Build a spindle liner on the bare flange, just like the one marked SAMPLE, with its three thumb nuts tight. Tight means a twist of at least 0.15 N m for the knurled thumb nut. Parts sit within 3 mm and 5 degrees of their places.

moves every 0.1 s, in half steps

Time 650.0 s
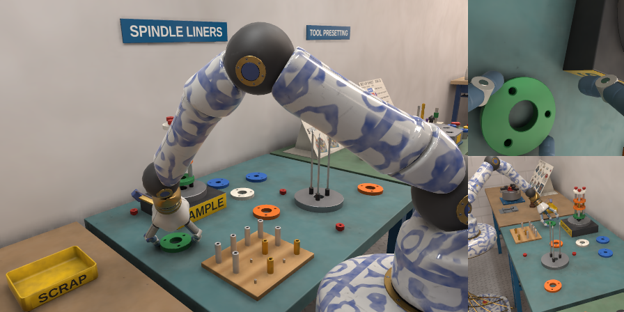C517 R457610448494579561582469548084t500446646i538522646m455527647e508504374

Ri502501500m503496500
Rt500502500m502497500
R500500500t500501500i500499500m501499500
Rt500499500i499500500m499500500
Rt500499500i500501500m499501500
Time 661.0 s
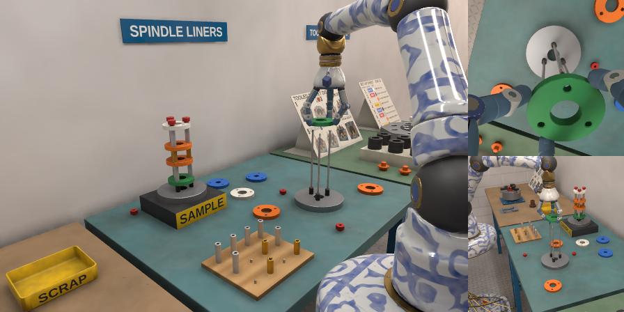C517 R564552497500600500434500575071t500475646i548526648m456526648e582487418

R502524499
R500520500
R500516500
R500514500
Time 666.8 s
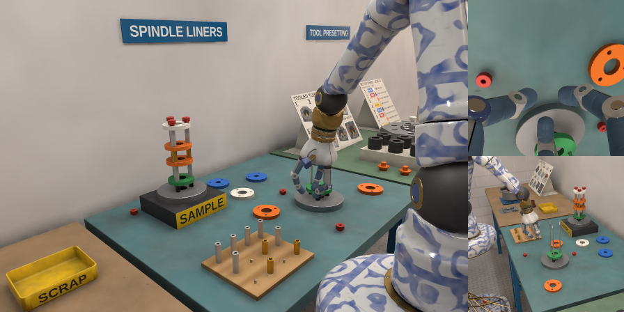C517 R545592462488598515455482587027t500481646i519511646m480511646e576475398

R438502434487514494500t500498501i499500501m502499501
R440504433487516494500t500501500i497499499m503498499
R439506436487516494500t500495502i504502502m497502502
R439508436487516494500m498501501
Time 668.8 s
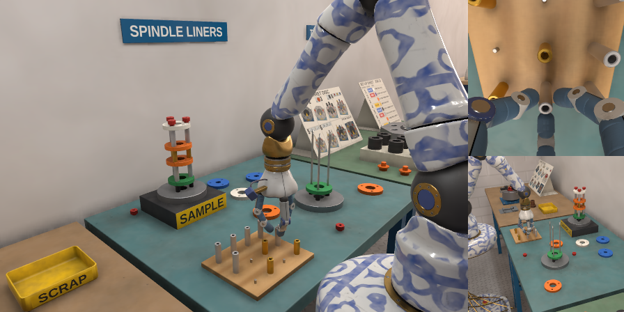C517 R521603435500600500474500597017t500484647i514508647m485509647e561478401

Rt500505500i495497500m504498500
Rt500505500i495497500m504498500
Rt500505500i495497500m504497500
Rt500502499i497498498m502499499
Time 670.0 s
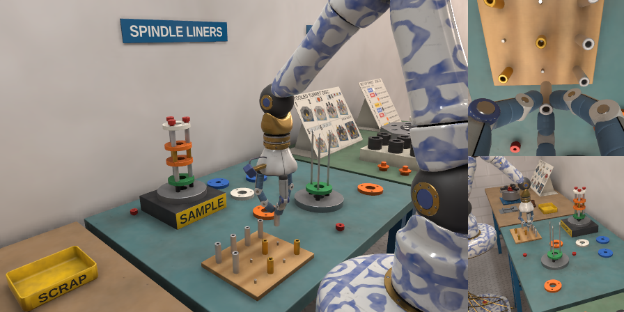C517 R520588437500600500475500597010t500488646i511506646m488507646e565474393

R496404537500502500500
R495402547500504500500
R494404552
R493406560499504498500
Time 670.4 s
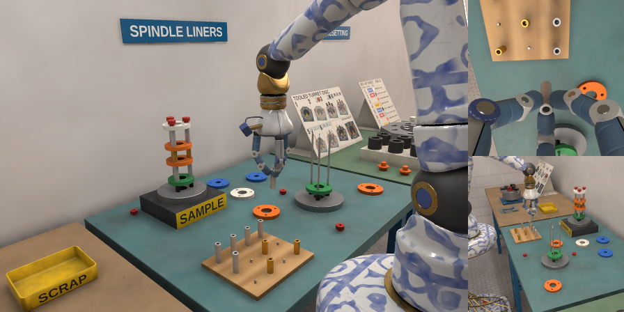C517 R519568447500600501477499597010t500488646i511506646m488507646e567472389

R493410564499506498500
R493414564
R493418564500506500500
R494428557
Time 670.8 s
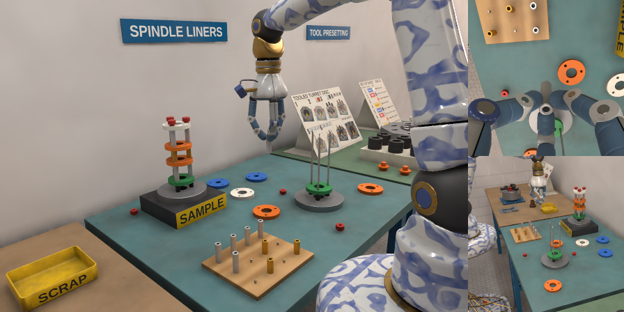C517 R518550460500600500481500598010t500488646i511506646m488507646e566474394

R494444550500504500500
R497466539
R497484527
R499496514500502500500
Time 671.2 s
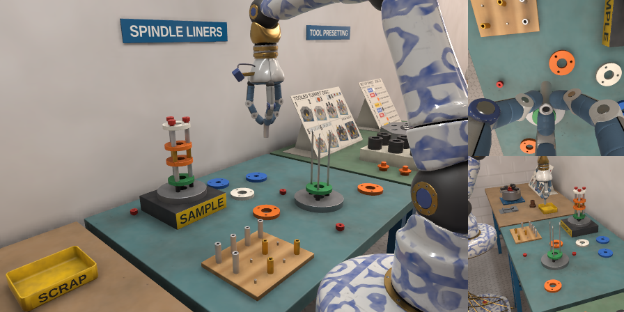C517 R517543467500600500482500598010t500488646i511506646m488507646e564477400

hold
hold
hold
B500498500
B500490500
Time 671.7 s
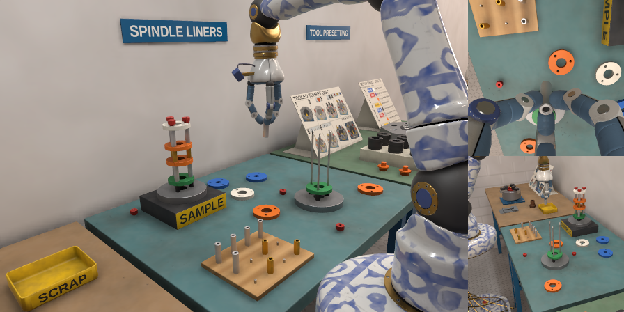C517 R517543467500600500483500599010t500488646i511506646m488507646e564477401

B501479500
Ri495496498m505497497 B502467500
B502458500
B502451500
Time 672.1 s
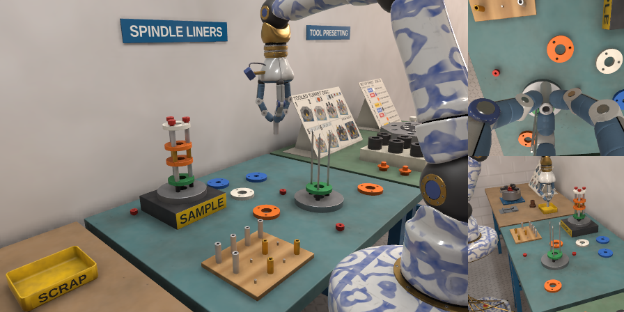C517 R526543476500600500483500599010t500488646i511506647m488507646e573477410

B502447500
B503444500
B503444500
B502447500
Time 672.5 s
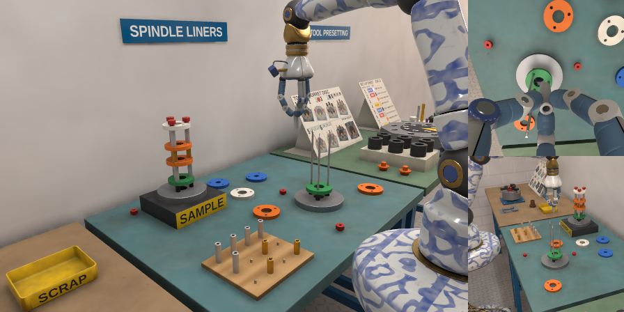C517 R542543492500600500483500599010t500488646i511506647m488507646e589477426

B502453500
R499498498 B502461500
B501471500
B500482500
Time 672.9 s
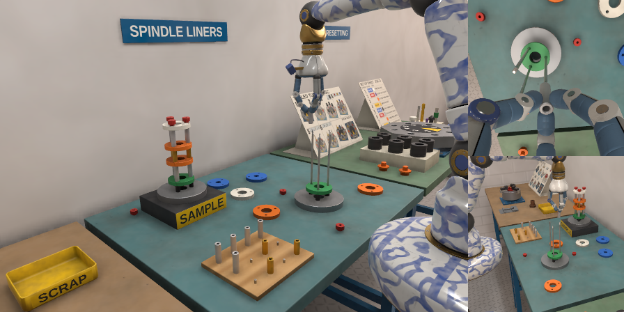C517 R554543504499600500483500599010t500488646i511506647m488507646e601477438

hold
hold
hold
hold
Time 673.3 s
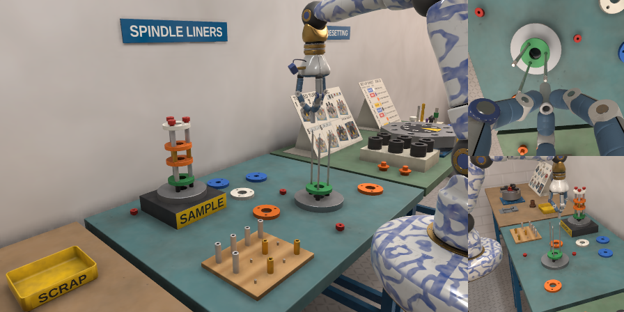C517 R555543505500600500483500599010t500488646i511506647m488507646e602477439

hold
hold
hold
hold
R503506501502500503500
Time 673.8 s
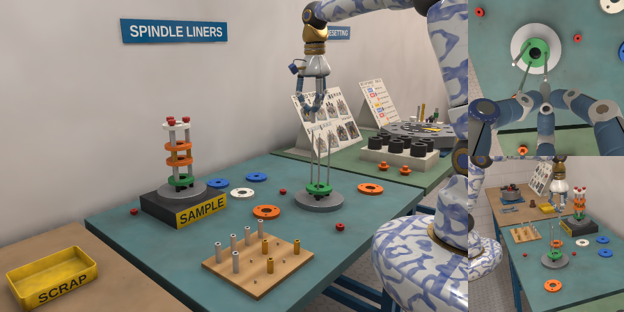C517 R555543505500600500483500599010t500488646i511506647m488507646e602477439

R504514500502500508500
R504518500502500508500
R502520499
R500518500
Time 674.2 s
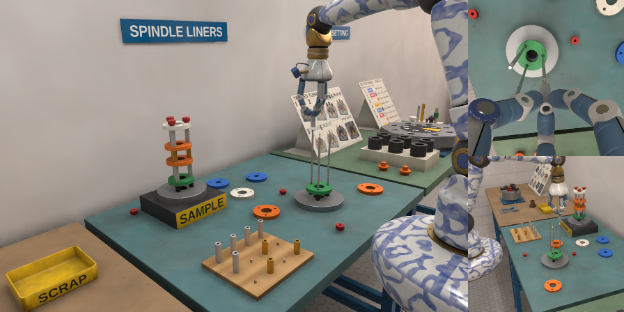C517 R556547505495600501483498599010t500488646i511506647m488507646e603476437

R500514500i494496496m504497498
R500512500
R500514500
R500524500
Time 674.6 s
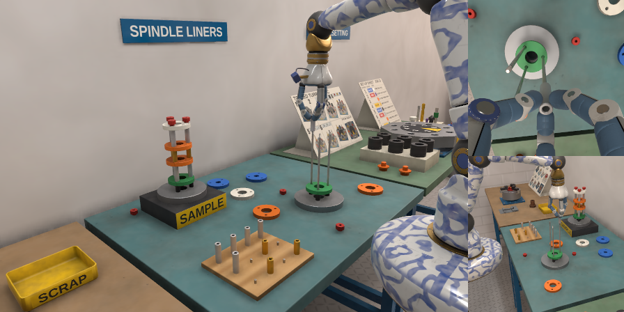C517 R555550505495600501483498599010t500487646i511506646m488506646e603476438

R500536500
R500544500
R500546500499500498500
R498538501494500490500
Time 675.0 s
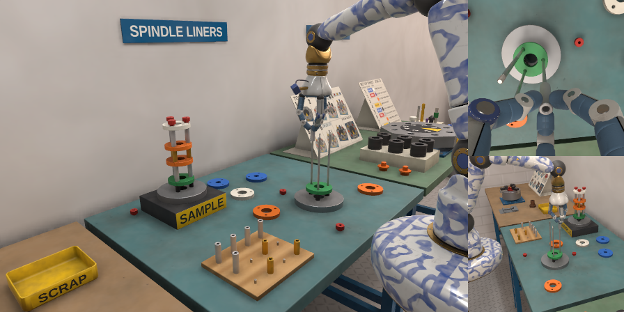C517 R556559505496600501483498599010t500487646i511506646m488506646e603477439

R497528502488500479500
R495526503484500472500
R495530503482500469500
R495532503479500468500
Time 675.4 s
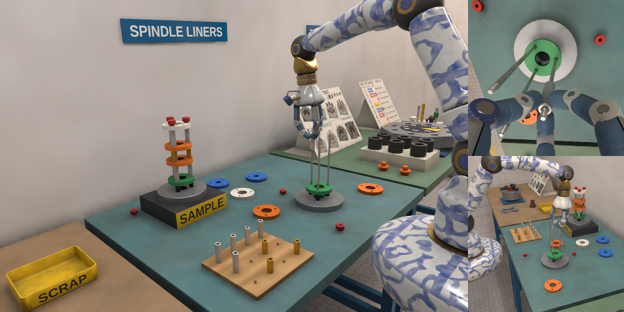C517 R555565505513599490484512598010t500487646i511506646m488506646e595484449

R495532503478500466500
R497532502480500465500
R496536500482498469500i496497498m505498498
R497548499488498479500
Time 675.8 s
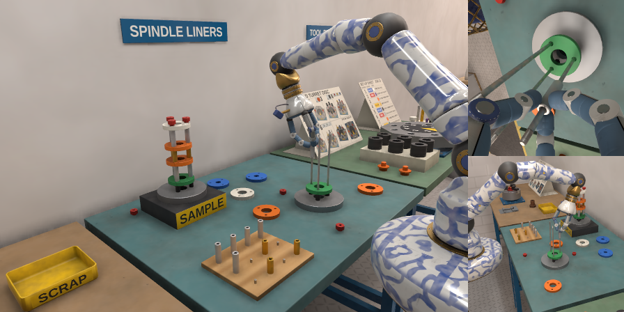C517 R555571506535590476489529595010t500487647i510506646m487507646e584498460

R500562500494500490500
R502570499i497498500m504497498
R502570499i497500500
R500558500m504495497
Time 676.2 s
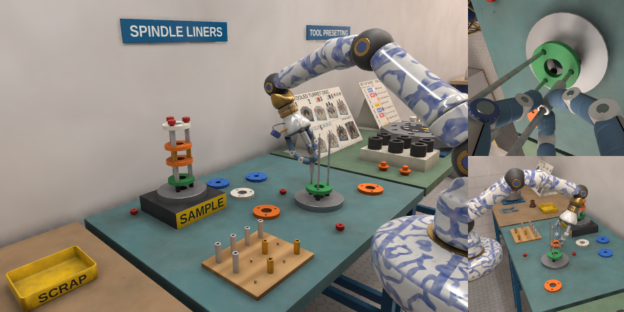C517 R555585506540588474490533594011t500487646i511505647m488508647e581504464

R500540500i495499498m505495497
R500526500t500505498i494499498
R502518499t500504498i495500498m505495497
Ri496500499m504496498
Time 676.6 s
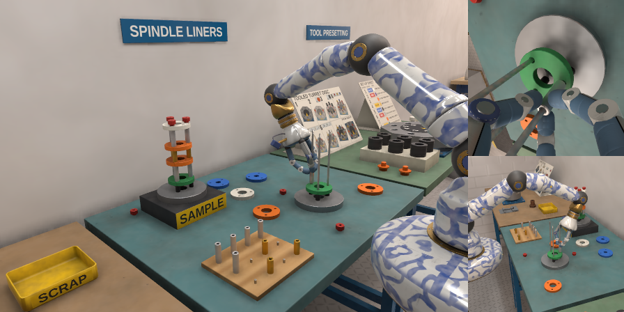C517 R555592506539588474490532594010t500487646i511505646m487507647e580507465

hold
hold
R500500500t500502499i498500499m502498498
R500502500t500499500i500499500m501500500
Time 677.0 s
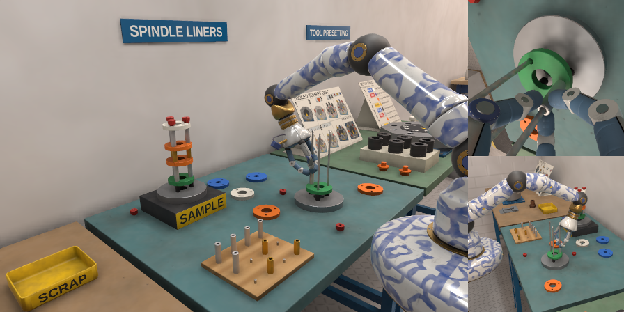C517 R555592506539588474490532594011t500487646i511505646m487508647e580507465

Ri501500500m499500500
Rt500498500i502501500m499501500
Rt500498500i502502500m498501500
Rt500497500i503502500m497501500
Rt500495500i505504500m496502500
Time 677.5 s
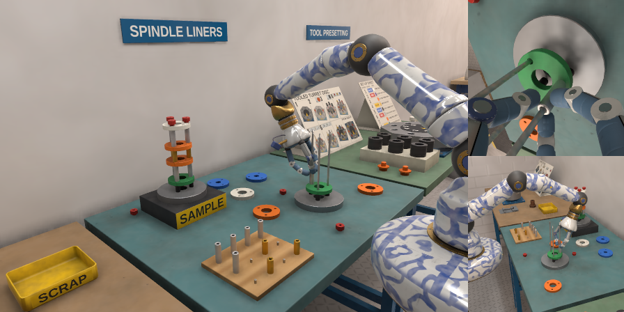C517 R555592506539588474490532594016t500484647i513506647m485509647e580507465

hold
Rt500497500i503503500
R498498501t500498500i502502500
R487488510
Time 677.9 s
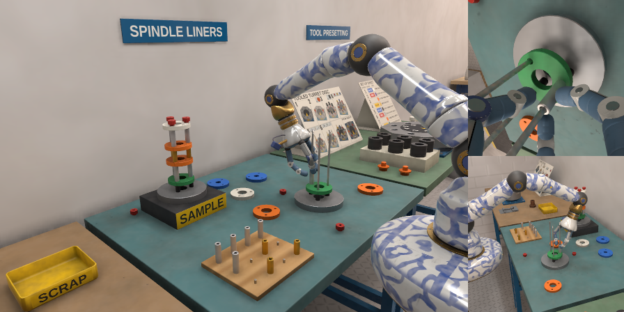C517 R555592506539588474490532594025t500480647i517510646m482510647e580507465

R477478516
R470472520
R469470518
R476472510
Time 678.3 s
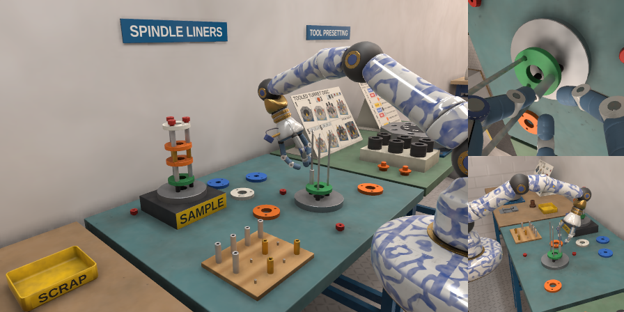C517 R549587509539588474490532594026t500479647i518510646m482510647e576511466

R482478497501498502500
R481488472501498506500
R472498449503496510500e515454475
R461504425506494515500
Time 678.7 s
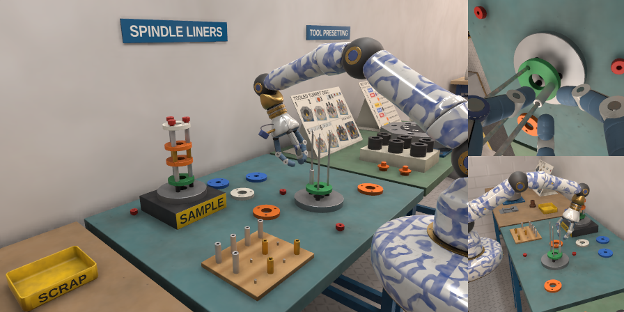C517 R544584504536590476487531594026t500479647i518510646m482510647e576507463

R453506412508494518500
R449508405509494520500
R448510403509494520500
R450510402509492520500
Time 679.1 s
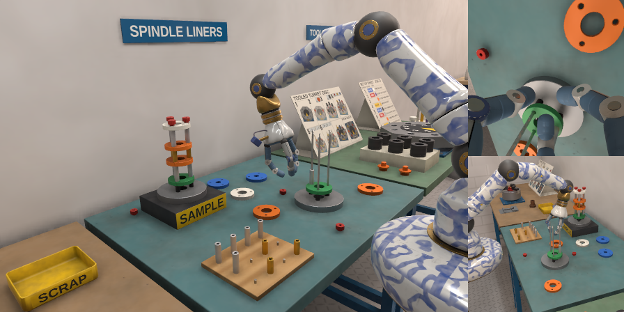C517 R533587485525595484479522595026t500479647i518510646m482510647e579494452

R450510402508492518500
R448512403508494518500
R448514403509494520500
R451514404509492520500
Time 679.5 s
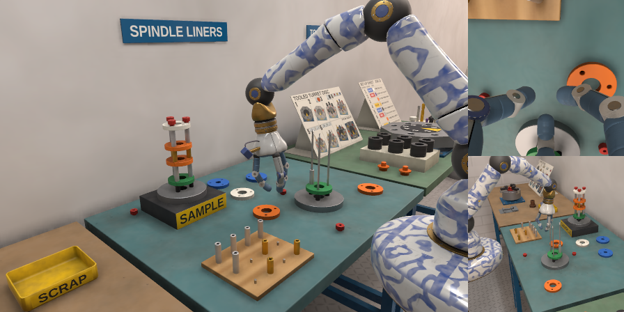C517 R522590465513599492472512595026t500479647i518510646m482510647e579487442

R453516407508492518500e497482463
R457518419509494516500e492490470
R462520432508494514500
R476522454505496509500
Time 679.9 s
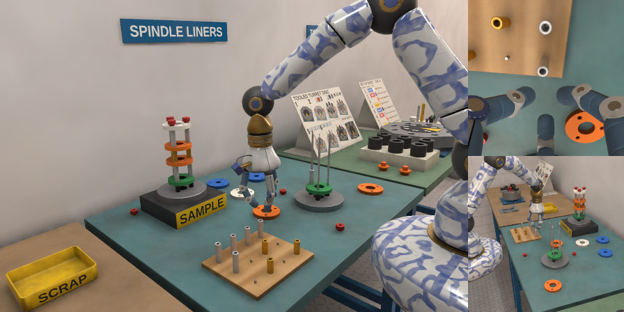C517 R513593448502600499466502594026t500479647i518510646m482510647e577484434

R487524473501498506500
R494526490
R498528497
R500528500
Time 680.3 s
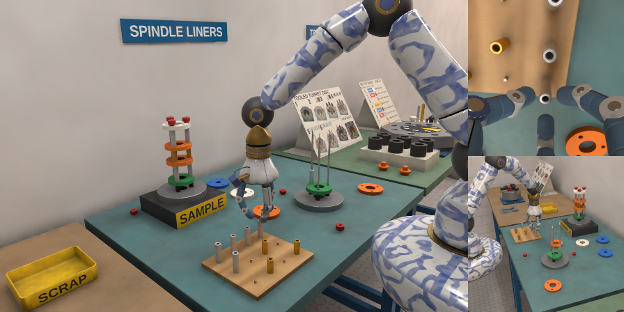C517 R511599444500600500465500594026t500479647i518510646m482510647e574485434

R500524500
R500514500
hold
hold
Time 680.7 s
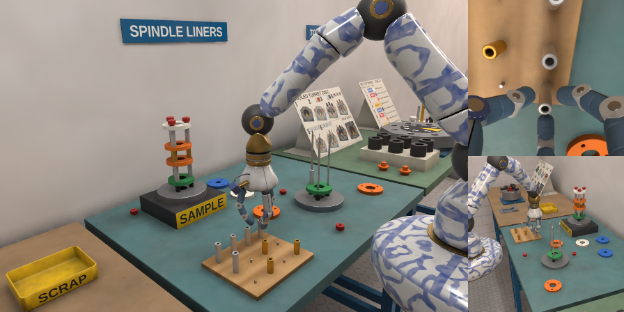C517 R511602444500600499465500594026t500479647i518510646m482510647e572487435

Rm502499499
R503502501t500505500i496498500m505497499
Rm505497500
R503502501t500505500i496498500m504498500
Rt500505500i496498500m504498500
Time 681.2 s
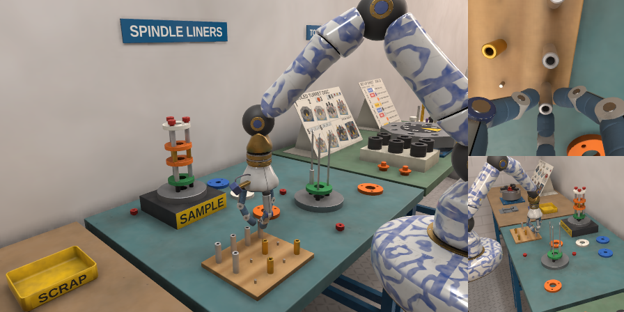C517 R511603444500600499465500594016t500484647i515508647m486508647e572487435

Rt500505500i496498500m505497500
Rt500505500i496498500
Rt500501500i495497500m502499500
Rt500503498i496498497m504498497
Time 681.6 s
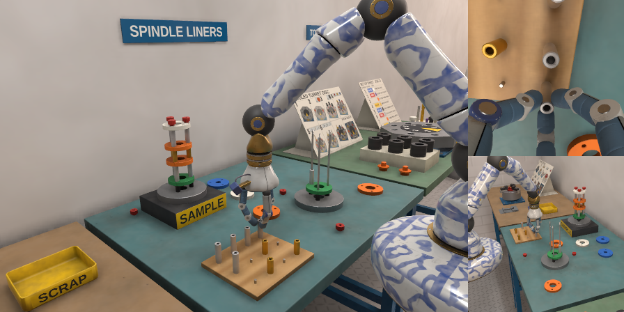C517 R511603444500600499465500594011t500487647i512507648m488507648e572487435

R500498500t500504497i494496496m506496496
R500490500i496498497m505497497
R500482500t500503499i497498498m504498498
R502474503500498500500t500503499
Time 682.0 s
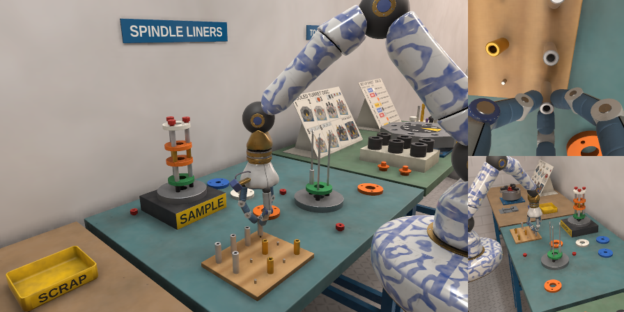C517 R511600444500600500465500594010t500487646i512507646m489506646e573486435

R508468509500494500500
R522456522500486500500
R535444535500476500500
R546434547500468500500
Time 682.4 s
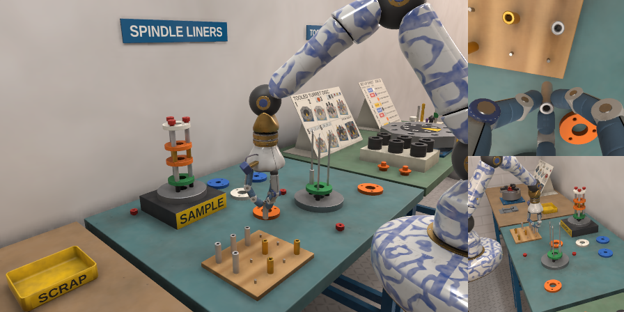C517 R517590450499600500453500588010t500487647i512507646m489506646e580482434

R553428555500462500500t500504498i496498498m504497498
R555426558500460500500i495497498
R555428558499462498500m505496497
R555430558499462498500
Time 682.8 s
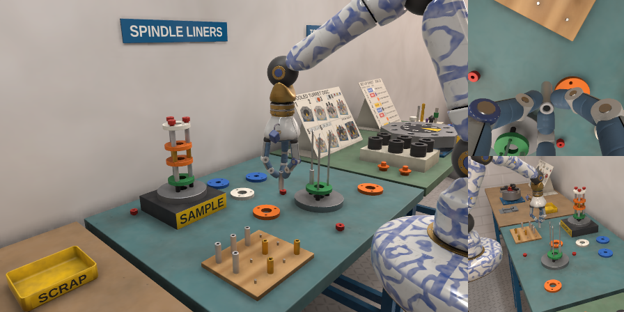C517 R528575462499600500431499572010t500488646i512507646m489506646e593476431

R555430558501460497500
R555430558502460499500
R555430558500460500500
R555432558499462498500
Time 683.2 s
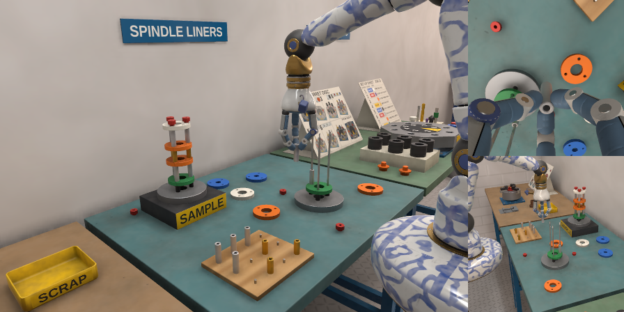C517 R540561474499600500413499549010t500488646i512507647m489506646e601473427

R555432558499462498500
R554434557501460497500
R556436556502460499500
R552442553500464500500
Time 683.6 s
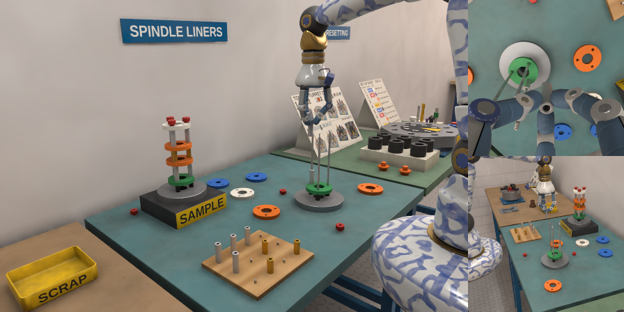C517 R551547486499600500403499523010t500488646i512507647m489506646e605472426

R547452549499468498500
R537468539501474497500
R525484527502482499500
R514500515500490500500
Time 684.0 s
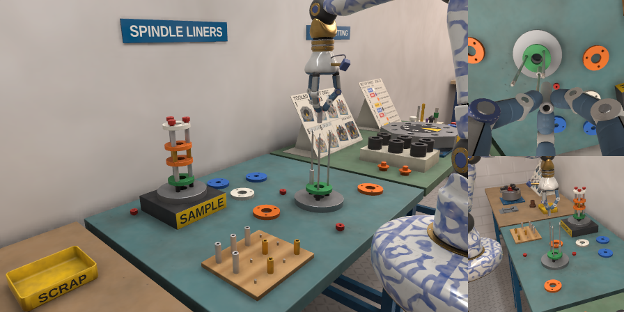C517 R558541493499600500400499506010t500488646i512507647m489506646e607472428

R506514506
R501514502
hold
hold
hold
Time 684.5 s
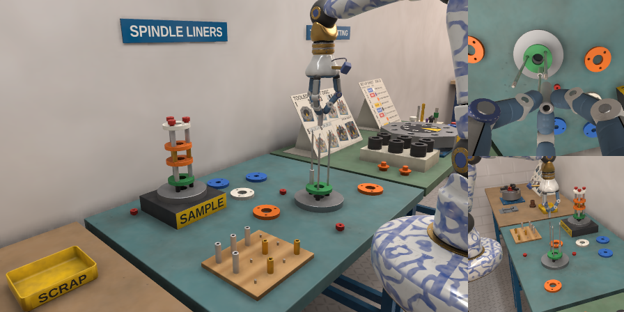C517 R558543493500600500400500506010t500488646i512507647m489506646e607473429

R500506500
R500514500
R500520500
R500522500
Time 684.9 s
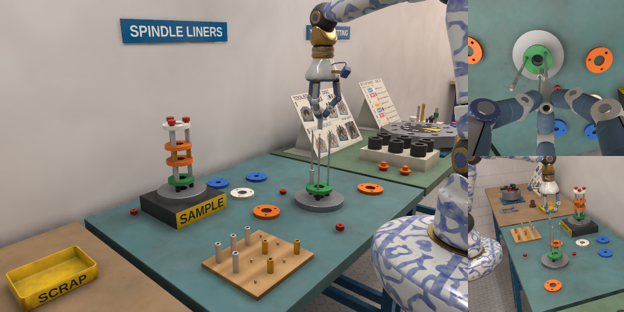C517 R558546493500600500400500506010t500488646i512507647m489506646e607473429

R502520499
R500516500
R500512500e506500506
R500512500i495497497m504497498
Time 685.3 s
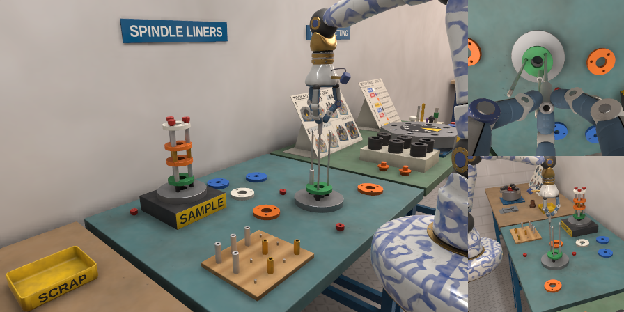C517 R558550493500600500400500506010t500488646i512507647m489506646e608473430

R500522500
R500532500
R500540500
R500544500502500499500
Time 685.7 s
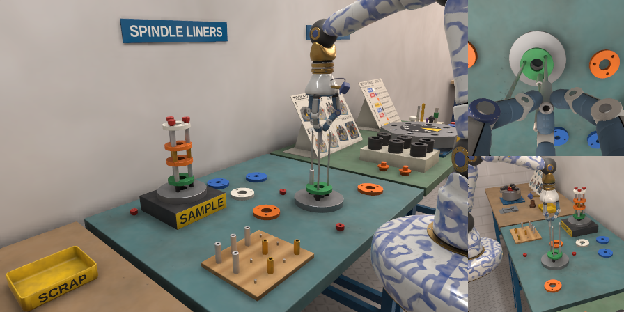C517 R558557493500600500400500506010t500488646i512507646m489506646e608473432

R497540499509500495500
R497532499516500491500
R498528497523500484500
R497530495530500480500i496498498m504498498
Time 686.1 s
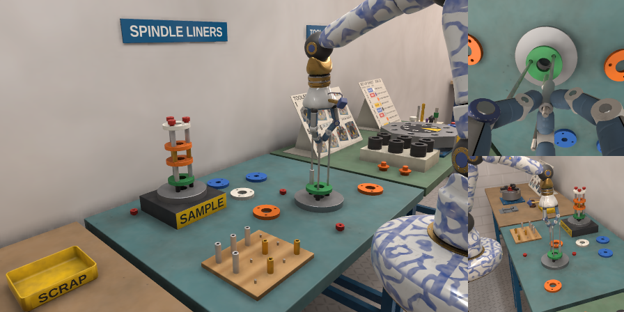C517 R558564493508599512400507506010t500487646i512506646m489506646e606473431

R497532495534500478500i496497498m504497498
R497532495534500478500
R497532495532500479500i495497498
R498534497529500483500i496498499m504498498
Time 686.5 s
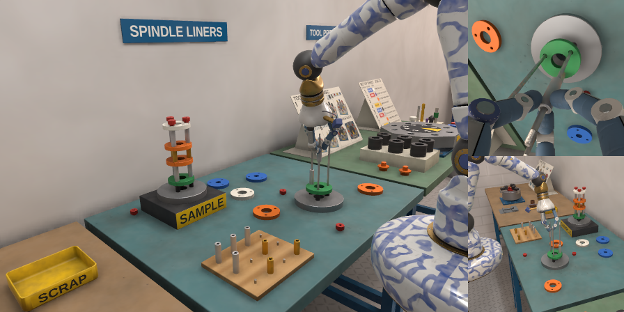C517 R558571493522591534403520509010t500487647i512506646m489506647e601473429

R499546498519500489500i497498499m504498498
R500562500510500494500t500504498
R500572500
R500570500
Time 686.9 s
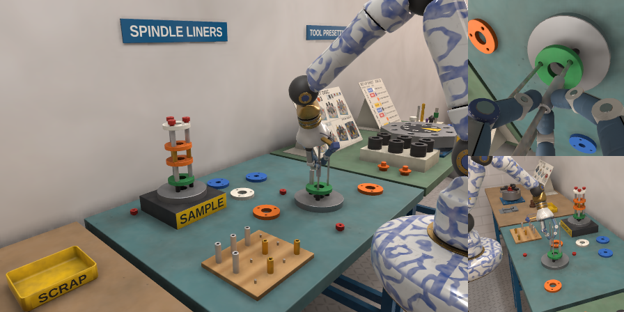C517 R557584493526588540403524511011t500487647i513507646m489506647e595476434

R500554500
R500538500
R500526500
R501518502
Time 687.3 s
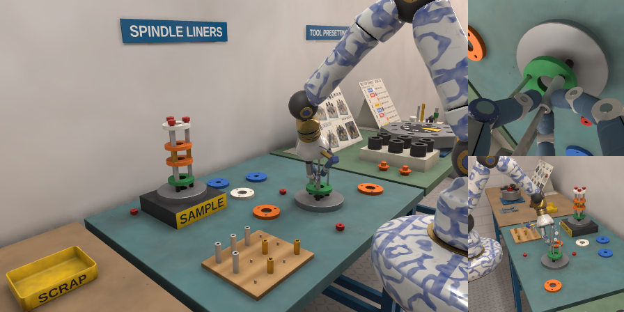C517 R557591493526588540403523511011t500487647i513507646m489506647e592479438

R501510502
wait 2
Ri496497498m505497497
Ri497498499m504498498
Rt500501499i499499499m501499499
R500502500t500499500i501500500m499500500
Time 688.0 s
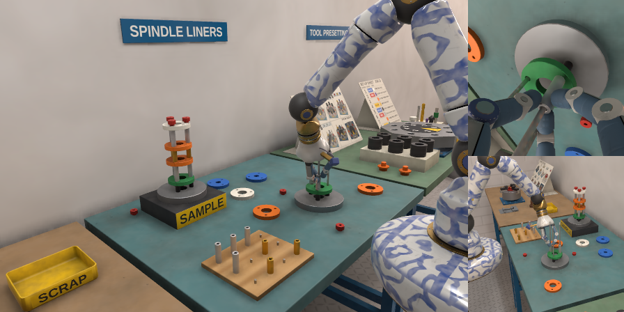C517 R557592493526588540403523511012t500486647i513507646m489506647e591480439

Rt500499500i501501500m499501500
Rt500498500i502501500m498501500
Rt500498500i502501500m498502500
Rt500495500i505503500m494503500
